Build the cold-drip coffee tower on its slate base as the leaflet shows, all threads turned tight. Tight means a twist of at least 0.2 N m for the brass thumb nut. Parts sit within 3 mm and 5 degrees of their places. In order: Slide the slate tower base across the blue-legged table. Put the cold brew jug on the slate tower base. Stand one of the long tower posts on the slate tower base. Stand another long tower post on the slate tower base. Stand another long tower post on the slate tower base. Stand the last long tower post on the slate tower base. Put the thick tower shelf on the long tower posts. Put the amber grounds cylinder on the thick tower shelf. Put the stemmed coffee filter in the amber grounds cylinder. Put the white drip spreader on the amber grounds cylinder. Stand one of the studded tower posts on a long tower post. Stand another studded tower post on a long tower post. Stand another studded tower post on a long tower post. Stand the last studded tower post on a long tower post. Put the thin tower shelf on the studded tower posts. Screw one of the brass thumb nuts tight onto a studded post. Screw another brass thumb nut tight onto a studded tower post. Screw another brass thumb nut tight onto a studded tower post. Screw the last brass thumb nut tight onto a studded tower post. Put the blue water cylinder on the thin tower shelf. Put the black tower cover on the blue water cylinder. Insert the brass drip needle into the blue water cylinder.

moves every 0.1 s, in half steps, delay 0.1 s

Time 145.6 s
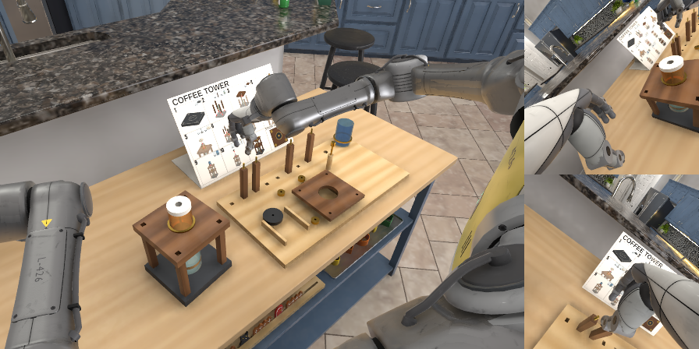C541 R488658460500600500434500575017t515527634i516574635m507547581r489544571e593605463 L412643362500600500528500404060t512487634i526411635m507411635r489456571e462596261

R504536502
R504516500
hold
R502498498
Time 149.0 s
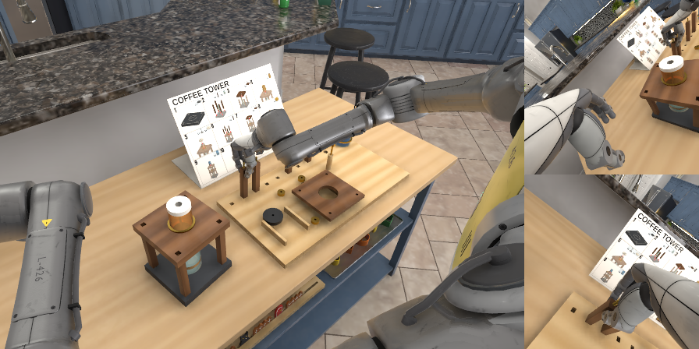C541 R489676461500600500434500575004t516535634i517563635m507548576r489544567e593612460 L412644362500600500528500404060t512487634i526411635m507411635r489456571e462596261

R504410500t502520493m500500497r500501497
R502404500t502520493m500500497r500501497
R502404500t502520493m500500497r500501497e489448522
R500404496t502520493m500500497
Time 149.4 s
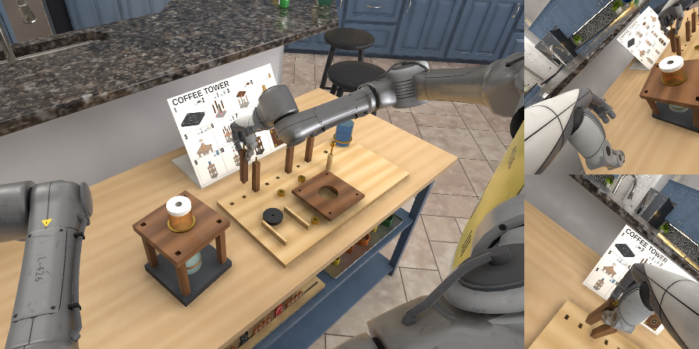C541 R489655461499600500434499575004t516535634i517563635m507548572r489545562e593603465 L412643362500600500528500404060t512487634i526411635m507411635r489456571e462596261

R498404492t502520493m500500497r500501498
R493410478t502520493m500501497
R487416462t502520493r500501499
R478430435500496498500t502520493
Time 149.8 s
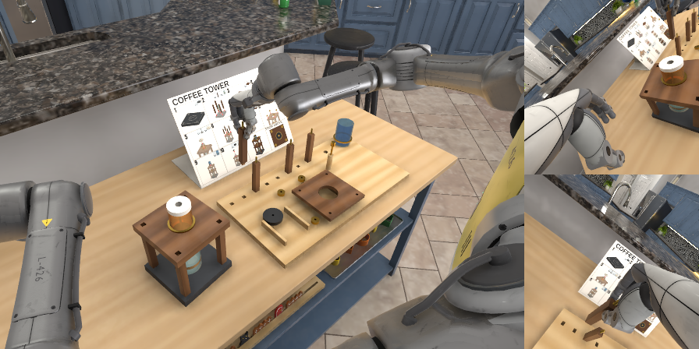C541 R488639458500600500434500575004t516535634i517563635m507549568r489546560e589595467 L412643362500600500528500404060t512487634i526411635m507411635r489456571e462596261

R471444413500494498500t502520493e435480482
R465456401500494500500t502520493e425486474
R463464397500494500500t502520493e421492465
R463468395t502520493e419496459
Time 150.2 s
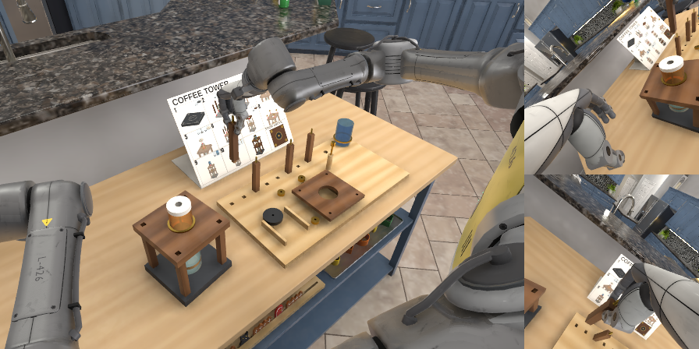C541 R481628440499600500432499573005t516535634i517563635m507549568r489546560e575592462 L412644361500600500528500404060t512487634i526411635m507411635r489456571e462596261

R463466395498494500500t502520493
R465468397498494500500t502520493
R465468397500494500500t502520493
R465468397500494500500t502520493e422484441
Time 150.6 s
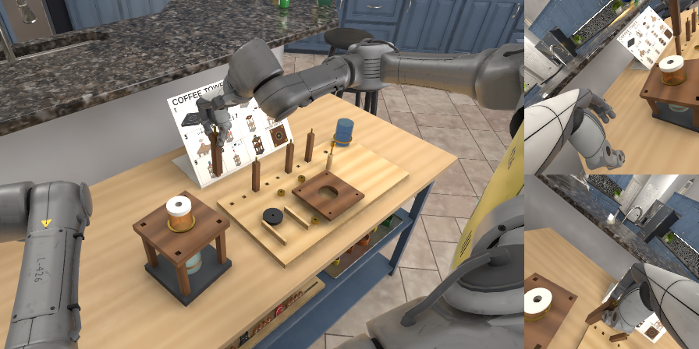C541 R473621418500600500429500570005t516535634i517563635m507549568r489546560e559591451 L412644361500600500528500404060t512487634i526411635m507411635r489456571e462596261

R465466395500494500500t502520493e424472440
R465466397500494500500t502520493e428446446
R465468397t502520493e432424448
R465476399498494500500t502520493e436438440
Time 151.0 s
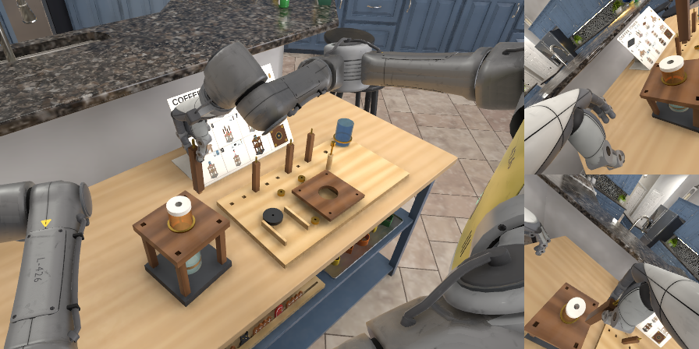C541 R465615396500600501426500567005t516535634i517563635m507549568r489546560e543580440 L412644361500600500528500404060t512487634i526411635m507411635r489456571e462596261

R467490401498492500500t502520493e444474430
R475530419t502520493e462512439
R484568443t502520493e479538453
R493586474t502520493e495548474
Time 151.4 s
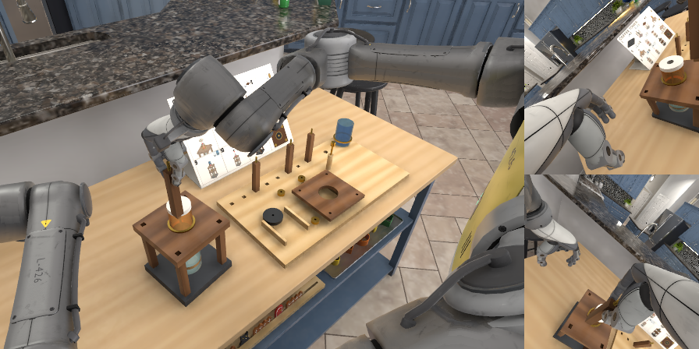C541 R458618377501600500424501565005t516535634i517563635m507549568r489546560e534580427 L412644361500600500528500404060t512487634i526411635m507411635r489456571e462596261

R500580494t502520493e506546490
R504564504t502520493e510538498
R506542502t502520493e506528496
R506520500500500502500t502520493i504481493e502516496
